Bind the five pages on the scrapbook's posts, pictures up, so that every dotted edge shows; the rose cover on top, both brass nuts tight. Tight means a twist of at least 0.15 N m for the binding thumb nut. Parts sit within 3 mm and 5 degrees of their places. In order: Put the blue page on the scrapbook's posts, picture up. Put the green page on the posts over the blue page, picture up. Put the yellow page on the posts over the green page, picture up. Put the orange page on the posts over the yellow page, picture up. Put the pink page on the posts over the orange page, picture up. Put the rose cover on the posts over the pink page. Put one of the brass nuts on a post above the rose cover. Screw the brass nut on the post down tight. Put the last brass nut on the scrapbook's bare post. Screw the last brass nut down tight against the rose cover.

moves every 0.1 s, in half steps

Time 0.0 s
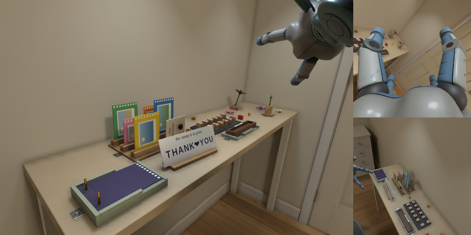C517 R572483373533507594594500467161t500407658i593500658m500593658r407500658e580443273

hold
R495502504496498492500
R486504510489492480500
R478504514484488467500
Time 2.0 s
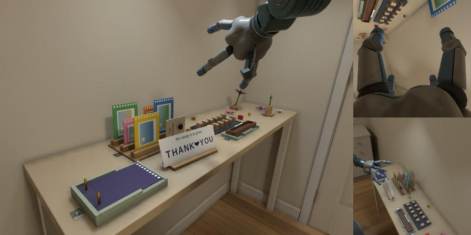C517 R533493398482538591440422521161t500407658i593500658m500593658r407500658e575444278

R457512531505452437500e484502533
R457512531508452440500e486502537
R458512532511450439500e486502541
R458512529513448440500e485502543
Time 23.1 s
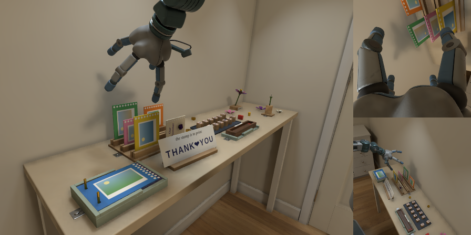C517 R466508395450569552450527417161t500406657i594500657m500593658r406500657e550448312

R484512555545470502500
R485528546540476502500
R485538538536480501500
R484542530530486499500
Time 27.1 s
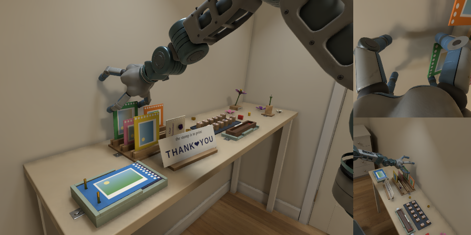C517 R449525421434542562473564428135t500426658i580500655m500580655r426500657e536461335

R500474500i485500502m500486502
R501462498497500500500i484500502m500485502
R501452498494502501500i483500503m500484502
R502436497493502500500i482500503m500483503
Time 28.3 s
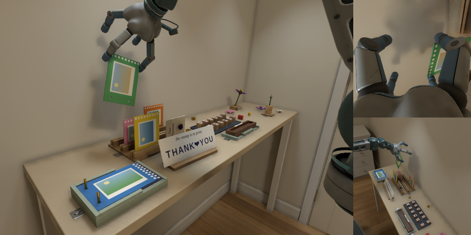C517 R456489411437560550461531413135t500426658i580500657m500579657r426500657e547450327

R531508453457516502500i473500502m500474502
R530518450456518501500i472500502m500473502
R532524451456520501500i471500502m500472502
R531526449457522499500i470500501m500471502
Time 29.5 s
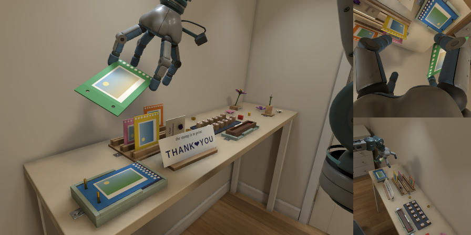C517 R476506378459591507419468451135t500426658i579500657m500579657r426500657e554447325

R522562462466526486500i463500500m500462500
R519576467469524485500
R516586474470524487500i462500499m500461500
R513596478473522486500i461500499m500460499
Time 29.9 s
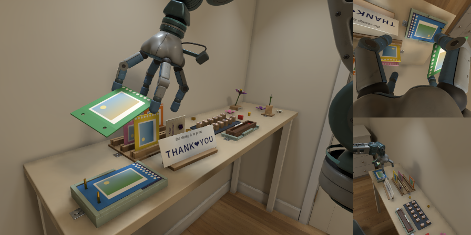C517 R480522371469595493409468474135t500426658i579500657m500579657r426500657e552448328

R511602481476522486500i460500499m500459499
R510602482480520486500i460500499m500458499
R510596485482518487500i459500498m500457498
R509582487485516490500i458500498
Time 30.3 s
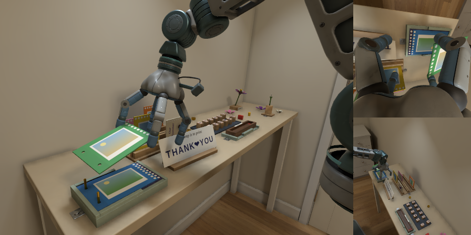C517 R483544367477596483403475492134t500426658i579500657m500579657r426500657e546452334

R507568490489512492500i457500498m500456498
R505552493492508494500m500455498
R502536497496506495500i456500498
R503520500m500454498
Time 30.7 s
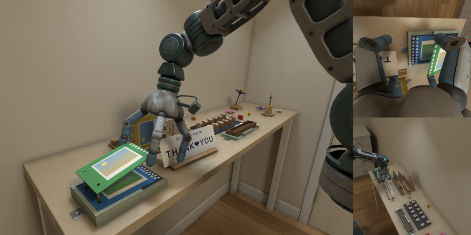C517 R484554365480596479402479499134t500426658i579500657m500579657r426500657e542455338

R501508498498500499500i455500498
Rm500453498
Ri454500498
Rm500452497
Ri453500497
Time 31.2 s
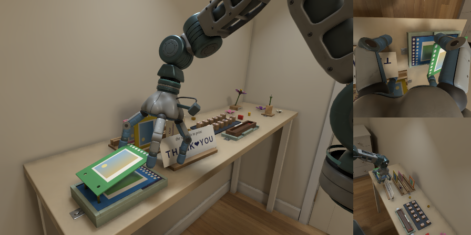C517 R484555365480596478402479499134t500426658i579500657m500579657r426500657e542456339

R500500500m500451497
R500504500i452500497
R498510499499500502500m500450497
R498512499498502503500i451500497
R500512500
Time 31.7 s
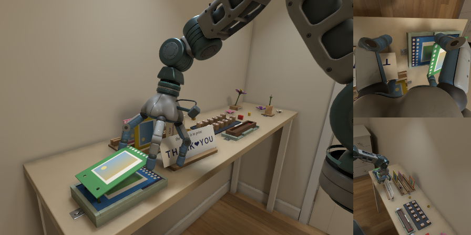C517 R483556365479595478402478500134t500426658i579500657m500579657r426500657e541456340

R500508500i450500497
R500506500
R500506500
R503504500
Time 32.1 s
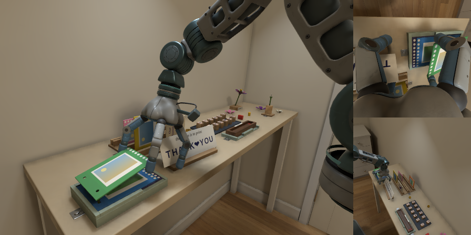C517 R483558365479595478402478500134t500426658i578500657m500579657r426500657e541457340

hold
R499500502
R498502503
R499504502
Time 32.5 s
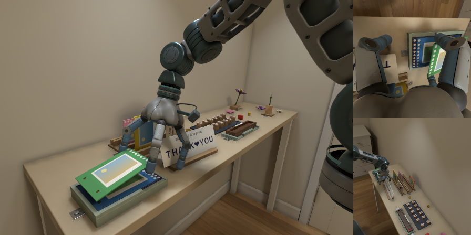C517 R483558365479595478402478500134t500426658i578500657m500579657r426500657e541457340

R500504500
R501506498
R501506498
R500504500501500498500
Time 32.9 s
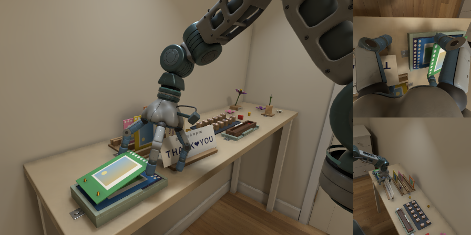C517 R483560365479595478402478500134t500426658i578500657m500579657r426500657e541457341

R500502500
R501502498
R501502498
R499500502
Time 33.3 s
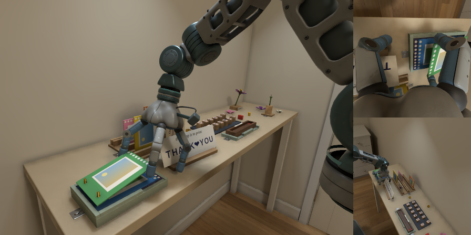C517 R484560365479595478402479500134t500426658i578500657m500579657r426500657e540458340

R499500502501500498500
R500498500504500498500
R500498497504500498500
hold
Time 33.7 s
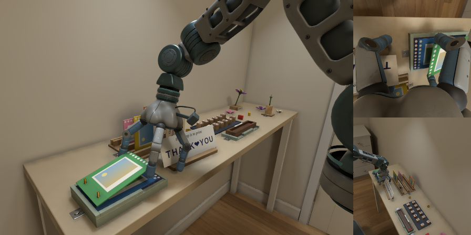C517 R484560365480596480402480500134t500426658i578500657m500579657r426500657e540457339

hold
hold
R500500500505500496500t500494500i455500500m500454500r495500500
R500502500509500491500t500482500i467500508m500467508r483500500
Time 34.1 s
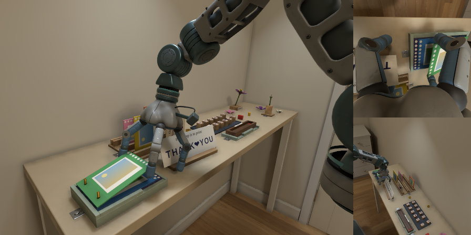C517 R484560365482597481402481499135t500425658i579500657m500579657r425500657e539457338

R500502500514500488500t500482500r487500502
R502502501515500486500i473500509m500473509r487500500
R500504500516500484500i479500507m500478507
R498504499516500484500i481500506m500480506r496500499
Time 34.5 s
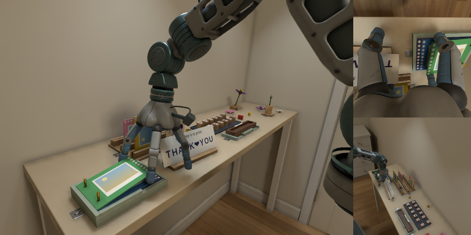C517 R484561366491599491400491498156t500407658i580500663m500581663r409500658e537457333

R497504498515500486500i484500504m500483504
R498504496514500488500i486500503m500485503
R500502497i488500502m500487502r499500500
Ri491500501m500490502
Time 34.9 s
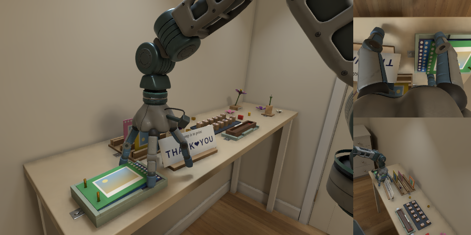C517 R484562366500600500400500498156t500407658i581500663m500582663r407500658e533458330

R500500500i493500501m500492501
R502500501i495500500m500495501
R503500502i498500500m500497500
R503500502i500500499m500499500
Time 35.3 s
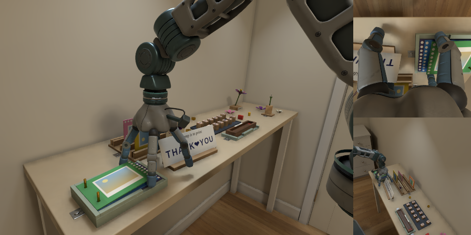C517 R485562366500600500400500498157t500407658i582500662m500582662r406500658e534458330

Ri502500499m500501499
Ri503500499m500503499
R502500501i504500498m500504498
Ri506500498m500505498
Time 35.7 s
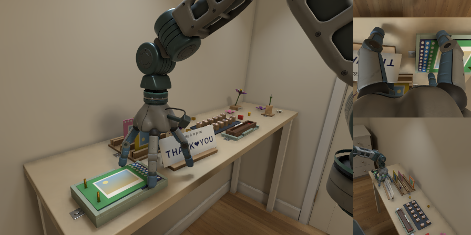C517 R485562366500600500400500498161t500407658i586500660m500586660r406500658e534458330

Ri507500497m500507497
Ri506500498m500506498
R500494500m500505498e500502490
R500482500502498501500e505496486
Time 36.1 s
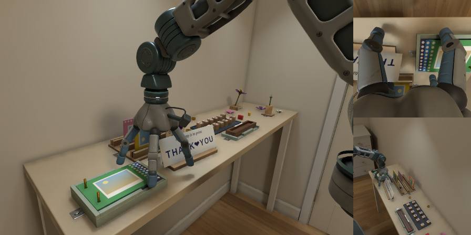C517 R485561367499600500400499498161t500407658i593500658m500592658r406500658e534458329

R503470500503494502500
R506466502505490503500
R509460504510484507500
R513454502512478511500
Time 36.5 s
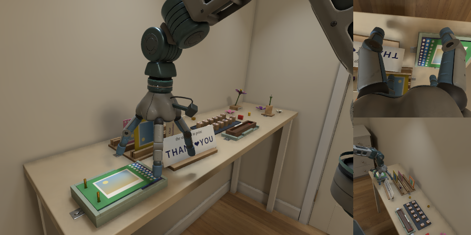C517 R486554367496600504401497490161t500407658i593500658m500593657r406500658e538454325

R518452503517470514500
R522454503523464516500
R522454503528460515500
R524454504530458513500
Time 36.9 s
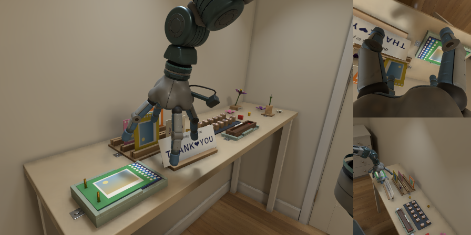C517 R490544368482597517407489464161t500407658i593500658m500593657r406500658e550447315

R521456508532456513500
R518458510535456513500
R510458514536458511500
R503458520539460508500
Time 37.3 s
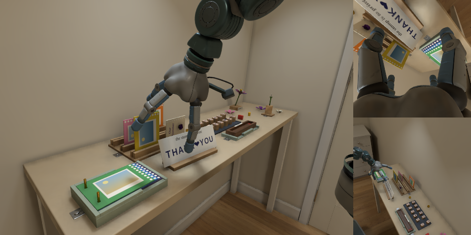C517 R493533371463586534428497431161t500407658i593500658m500593657r406500658e562443305

R494458525541462507500
R485458528544464507500
R480458532545466505500
R479460534545466502500
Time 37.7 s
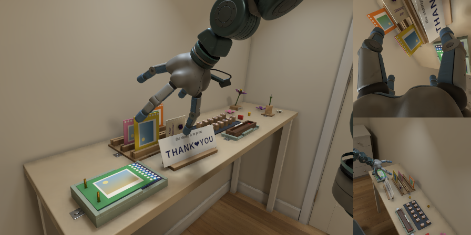C517 R490525377450573547446516417161t500407658i593500658m500593657r406500658e567443301

R480464532546468501500
R480470532549472500500
R480482532547476499500
R481494533543480498500
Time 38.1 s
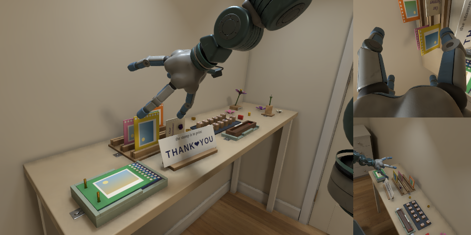C517 R485518385438553558466549420161t500407658i593500658m500593657r406500658e567443303

R484502530534484500500
R487510525527488500500
R489516519518492498500
R489518516510496500500
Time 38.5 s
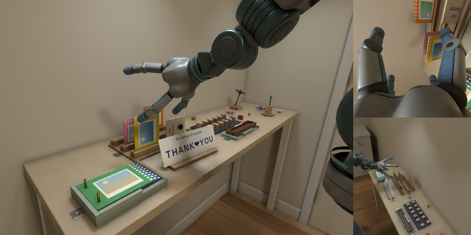C517 R482519390434544561473563427161t500407658i593500658m500593657r406500658e562443311

R492514511504498501500
R495508504
hold
hold
